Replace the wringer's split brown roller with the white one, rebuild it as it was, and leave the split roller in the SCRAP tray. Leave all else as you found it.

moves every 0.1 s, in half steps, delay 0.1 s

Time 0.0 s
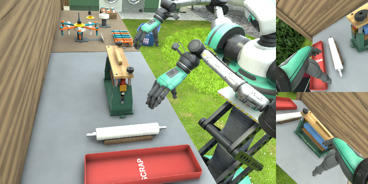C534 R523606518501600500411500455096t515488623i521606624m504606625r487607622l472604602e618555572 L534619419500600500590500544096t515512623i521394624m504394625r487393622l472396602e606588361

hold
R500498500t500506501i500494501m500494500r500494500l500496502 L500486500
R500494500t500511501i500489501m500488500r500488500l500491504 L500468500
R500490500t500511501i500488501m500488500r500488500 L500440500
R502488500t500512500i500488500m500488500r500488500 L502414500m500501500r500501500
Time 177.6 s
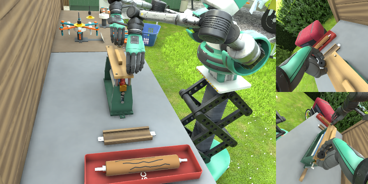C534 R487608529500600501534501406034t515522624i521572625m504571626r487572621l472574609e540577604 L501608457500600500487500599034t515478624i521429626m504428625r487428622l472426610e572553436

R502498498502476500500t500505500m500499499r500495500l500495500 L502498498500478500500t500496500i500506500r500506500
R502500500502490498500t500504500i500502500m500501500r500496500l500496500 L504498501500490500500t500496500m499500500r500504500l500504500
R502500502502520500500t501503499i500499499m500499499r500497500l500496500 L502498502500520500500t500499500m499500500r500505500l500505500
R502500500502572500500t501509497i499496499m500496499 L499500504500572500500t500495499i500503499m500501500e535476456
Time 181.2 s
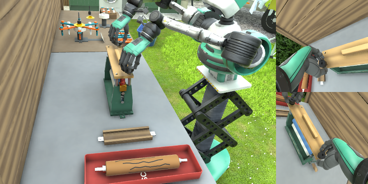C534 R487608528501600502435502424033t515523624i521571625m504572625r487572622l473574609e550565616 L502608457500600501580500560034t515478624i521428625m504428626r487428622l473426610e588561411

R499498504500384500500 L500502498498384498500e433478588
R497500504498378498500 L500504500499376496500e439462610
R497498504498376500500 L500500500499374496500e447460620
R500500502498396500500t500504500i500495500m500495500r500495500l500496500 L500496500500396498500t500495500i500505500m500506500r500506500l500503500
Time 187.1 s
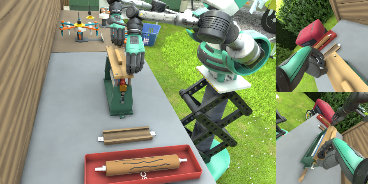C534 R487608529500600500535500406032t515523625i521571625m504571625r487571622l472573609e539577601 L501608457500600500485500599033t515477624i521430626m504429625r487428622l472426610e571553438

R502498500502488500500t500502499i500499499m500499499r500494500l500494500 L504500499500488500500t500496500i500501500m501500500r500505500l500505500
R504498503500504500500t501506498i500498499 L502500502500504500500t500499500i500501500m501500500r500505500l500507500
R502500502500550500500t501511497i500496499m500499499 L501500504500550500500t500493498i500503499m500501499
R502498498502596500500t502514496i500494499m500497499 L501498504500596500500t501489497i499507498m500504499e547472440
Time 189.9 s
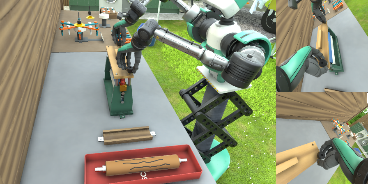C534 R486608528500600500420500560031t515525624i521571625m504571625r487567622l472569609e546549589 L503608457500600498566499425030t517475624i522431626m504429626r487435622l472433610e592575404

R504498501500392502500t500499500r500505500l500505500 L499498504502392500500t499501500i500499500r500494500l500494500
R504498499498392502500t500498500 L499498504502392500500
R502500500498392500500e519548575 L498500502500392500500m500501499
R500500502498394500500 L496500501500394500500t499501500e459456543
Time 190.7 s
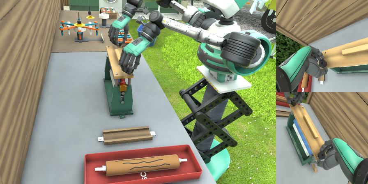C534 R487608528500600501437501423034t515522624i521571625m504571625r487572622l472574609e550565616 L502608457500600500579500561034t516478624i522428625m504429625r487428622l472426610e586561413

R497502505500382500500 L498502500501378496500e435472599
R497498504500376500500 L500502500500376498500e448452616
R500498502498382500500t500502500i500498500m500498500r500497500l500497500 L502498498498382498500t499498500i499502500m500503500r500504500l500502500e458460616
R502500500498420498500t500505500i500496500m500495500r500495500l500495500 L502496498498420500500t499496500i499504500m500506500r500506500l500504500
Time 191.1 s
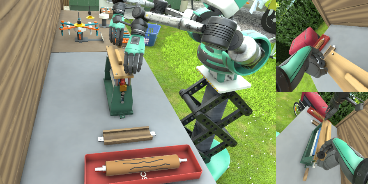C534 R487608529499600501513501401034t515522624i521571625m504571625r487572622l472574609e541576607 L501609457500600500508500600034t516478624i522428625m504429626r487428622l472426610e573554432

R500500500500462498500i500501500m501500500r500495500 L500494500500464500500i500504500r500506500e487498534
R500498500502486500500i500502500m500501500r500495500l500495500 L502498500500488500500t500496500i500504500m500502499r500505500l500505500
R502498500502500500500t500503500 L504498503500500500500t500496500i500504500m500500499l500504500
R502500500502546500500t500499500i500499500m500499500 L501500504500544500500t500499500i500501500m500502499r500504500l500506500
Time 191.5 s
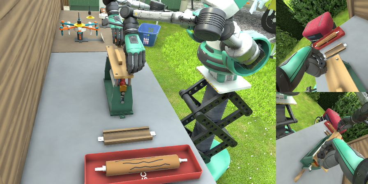C534 R487608529500600500550500413029t515527624i521571625m504570625r487567622l472569609e537577597 L501608456500600499470501595027t515475624i521433625m504433626r487434622l472430610e569552442

R502502500500594500500t501505499i500496499m500498499 L501500504500594500500t500494499i500503499m500505499e544472442
R506498499498618500500t501510498i500493499m500496499 L504498503500618500500t501490497i500505498m501507498
R507496497498620502500t502513497i500492499m500496499e551478580 L505496503500620500500t501488496i500506498
R503498495498616502500t502511497 L504496503500614500500t499488496i500507498m501507498r500502500l501502500
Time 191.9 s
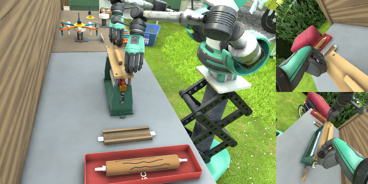C534 R487609529500600501499501400026t514529624i521570625m504569625r487565622l472567609e543577610 L501608457500600500522500597023t516472624i521434625m503433625r487438622l472436610e577549433

R504498493498610502500t503511497i499492498m500495499r500499500l501499500 L504496501500608500500t498489497e564516417
R501498494498606500500t503512497i499492498r500498500l501498500 L504496501500606500500
R501498494498608500500e503458486 L504496501500608500500i499506499e560538426
R499498496500610502500 L502496498502608500500
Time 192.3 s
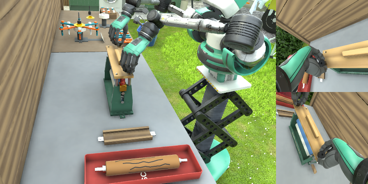C534 R487609529501600501429501430024t514529624i521568625m504568625r487564622l473566609e549571617 L502609457501600499585500553022t517471624i522435625m504433626r487440622l473438610e589552416

R499498496502608502500 L503496496502606500500
R496498497500606500500e475458432 L503498496502604500500e524550462
R496498497500604500500 L501498496502602500500
R496498499502604502500 L499496496502602500500e485564485
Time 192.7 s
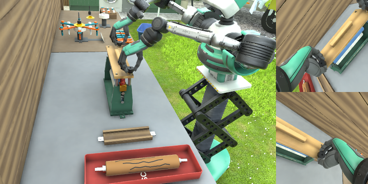C534 R487609528501600500400501499024t514529624i521568625m503568625r487563622l473565609e546562608 L503609457501600499598499480022t516472624i521435625m504433626r487440622l473438610e597562405

R496498499502606500500e485482444 L499496494502604500500e460580498
R496498501502612500500e478478396 L500498492500610498500
R496500501502618498500e490464378 L497498493500616498500t497488497
R495498503504624499500e502466372 L497498495502622498500
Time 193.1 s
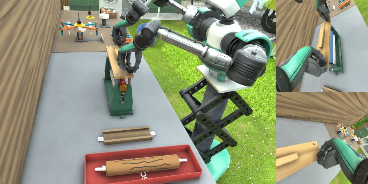C534 R486609528501600499426501567024t515528624i521568625m503567625r487563622l473565609e541557590 L503608457500600498558499418022t517472624i521435625m504434626r487440622l473438610e591575405

R495496503502610500500 L497498495502610498500
R497498504502566500500e497506442 L496498497502566498500
R499498504500524500500 L498498500500524498500t495490497i500507498
L498498500
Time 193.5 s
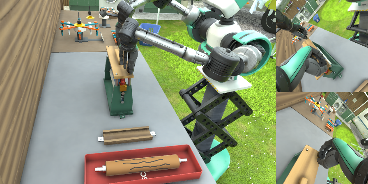C534 R486609528500600500488500599024t514528624i521568625m503567625r487563622l473565609e541554570 L503608456500600500491500400022t518471624i521434625m504433626r487440622l473438610e577577416

hold
hold
L500500502500500500500
Rt501514496
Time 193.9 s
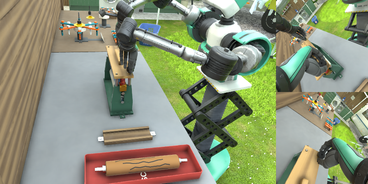C534 R486609528500600500490500599024t515528624i521568625m503567625r487563622l473565609e541554569 L503608456500600500489500401022t516471624i522435625m504433626r487440622l473438610e576577416

hold
hold
R497498504500504500500t501510497i500495499m501498499 L496498501500502498500t497492498i499504499m500505499
R497496504502498500500t500503499i500498500m500499500 L496498501500496498500t499497500i500501500m500502500
R497498504502456500500t500499500i500501500m500501500r500501500l500501500 L496498501500454498500t500501500i500499500m500499500r500499500l500499500
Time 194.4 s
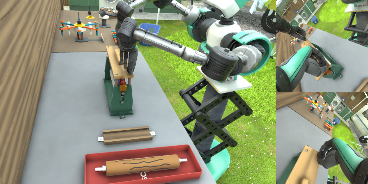C534 R486609528500600500491500600024t514528624i521568625m504567625r487563622l473565609e541554569 L503608456499600500488500401022t516472624i522435625m504433626r487440622l473438610e576577416

R500498502500408500500i500502500m500501500r500502500l500502500e517470575 L498498502498408500500t500501500i500499500r500498500l500498500e568496438
R504498501500384500500t500499500i500503500m500502500r500503500l500503500 L500498502500382500500t499502500i500498500m500498500r500497500l500497500
R506498499500380500500t500499500i500503500m500503500r500503500l500503500e525484607 L501498504502378500500t499502500i500498500m500498500r500497500l500497500e577480444
R504500499500382500500t499498500m500502500r500503500l500503500 L499498504504382501500t500503500i500497500m500496500r500496500l500496500
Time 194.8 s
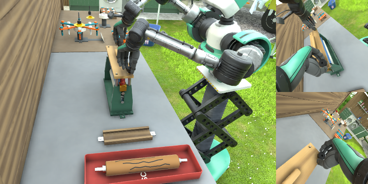C534 R486608528500600501443499582029t515525624i521570625m504568625r487565622l473567609e543550581 L503608457500600498539498408027t516474624i522432625m504431626r487438622l473436610e586576407

R504500501500386500500i500499500e527514608 L497498504502388500500i500497499
R504500501498390500500t499498500i500499500r500503500l500503500 L497500504502392500500i500499500
R504500501498392500500t500498500m500501500r500505500l500505500e526536593 L497500504502392502500t500501500i499500500m500500499r500495500l500495500e502460511
R504500501500392500500i500501500 L498500502500392502500t499501500i499500500r500494500l500493500
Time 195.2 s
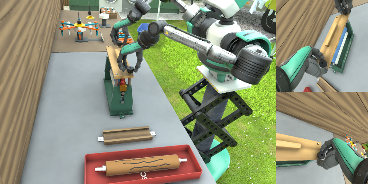C534 R486608528500600501401500515032t515524624i521570625m504570625r487568622l473570609e548553602 L503608457501600499593499464033t516476624i522429625m504428626r487434622l473432610e596571403

R504498501500392502500 L498498502500394500500
R502498502498394500500 L498500502500394500500e451460549
R499498504498396500500 L496500499500394500500l500500499
R497498504498396500500e482562509 L496500497498394498500
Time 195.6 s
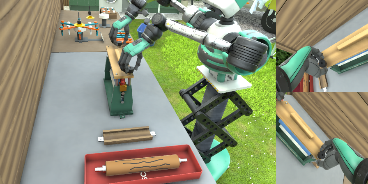C534 R487608528500600502418501443034t515522624i521571625m504571625r487572622l473574609e551562615 L502608457500600500593500538033t515477624i521429625m504428625r487428622l473426610e590563409

R497498504500392502500e466576487 L498500498498392498500e460484545
R499500504500384500500 L500502500500384498500e433476590
R499502504500378498500 L500502500499376496500e438460614
R497502504500376498500 L500502500499374496500e447464620
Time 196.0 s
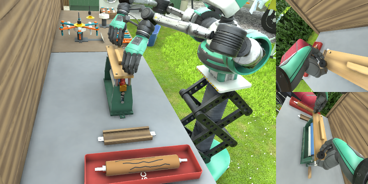C534 R487608529499600502481502402034t515522624i521571625m504571625r487572622l473574609e545575613 L502608457499600501540500592033t515477624i521429625m504428625r487428622l473427609e578557423

R498498502498400500500t500506500i500495500m500495500r500495500l500496500 L500496498498398498500t500495500i500504500m500505500r500506499l500506500e463484591
R500496498498444500500i500499500m501500500 L500496498500444500500
R502498500500478500500i500500499r500495500l500496500 L504498499500478500500t500495500m500505500r500506500
R504498503502490500500t500501500i500498500m500499500r500495500l500495500 L504498501500490500500t500496500i500503500m499500500r500503500l500503500
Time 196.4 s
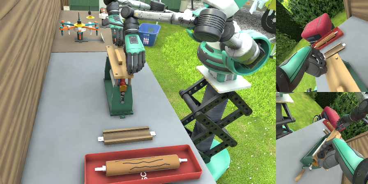C534 R486609529500600500546500411029t515526624i521570626m504570625r487569622l473571609e537577598 L501608456500600499473500596027t515474624i521432625m504431625r487432621l473431609e569553441

R502500500502520500500t501504499i500495500m500497500r500497500 L501500504500520498500t500499500i500501501m500501500r500502500
R500500498502572500500t501508497i500493499m500495499 L499500504500572498500t499495499i500501500m500502500r500503500l500503500
R502498498500608500500t501510497i500493498r500499500l500498500 L502498502500610500500t500490497i500504499m501504499r500502500e556472428
R504498499498620502500t500510497i499493498m500495498 L505496503500620502500t500487496i499506498m500505498
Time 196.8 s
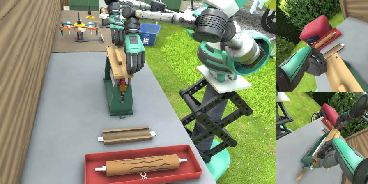C534 R487609529500600502530501405025t516529624i521569626m504569625r487564622l473566610e539577602 L501609456501600500490500600025t516472625i521433626m504432626r487436621l472434609e571552438

R503498496498620502500t500511497i499492498e547478569 L505496503500618500500
R501498496498616502500 L504496503500614500500t498487496i499507498m500507498r500502500l500501500
R501498496498612502500m500495499e525462519 L502496500500610500500e566522417
R498498498498608502500 L502496498500610500500
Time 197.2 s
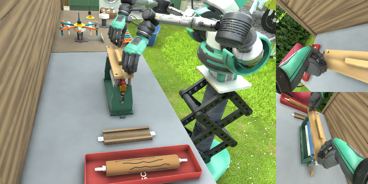C534 R487609529501600501449502414024t515530623i521568625m504569625r487564622l473565610e548574616 L502609457501600499567500574022t517470624i521433625m503432625r487437622l472436609e584551421

R498500498498608502500 L502496498502610500500t497488497
R496500497500608500500e484458456 L502498498502608500500e546548444
R496500499500608500500 L503496496502606502500
R496498501500606500500 L501496496502604502500
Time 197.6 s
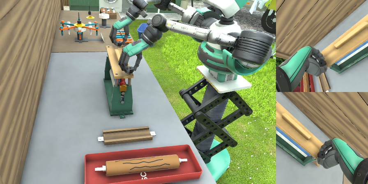C534 R487609528500600500404500473024t515530623i521568625m504569625r487564622l473565610e547566613 L503609458501600499600499505022t516471624i521434625m503433626r487439622l472436609e595560407

R496500501500606500500e472468415 L499496496502604500500e492558480
R496500501500606500500e485478444 L499498496500604500500e466574495
R495500503500610500500e474482399 L497498493500610500500
R495500503502616498500e487468385 L497498493500616498500
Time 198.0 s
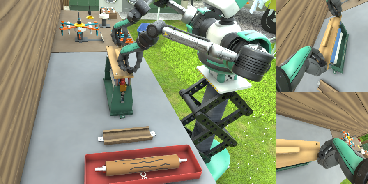C534 R486609528500600499411500546024t515529624i521567625m504568625r487564622l473565610e542560597 L503609457500600498577499436022t516471624i521434625m503433626r487439622l472436609e594572403

R497500504502622498500e501456374 L497498495502622498500
R497498505500620500500i500495499m500497499e507468383 L497498495502618498500
R499498504500580500500 L496498499502580498500t496487496e435510560
R499498504500534500500 L496498501500534498500
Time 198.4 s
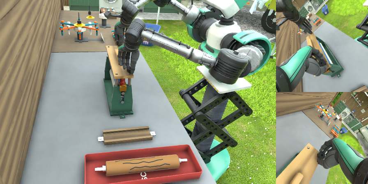C534 R486609528500600500475500597024t515528624i521567625m504568625r487564622l473565610e541553573 L503609456500600499504499400022t517471624i521434625m504433626r487439622l472436609e580577413

L498498502500508500500
hold
hold
R500500502500500500500 L500500502500500500500t495488496m501507497
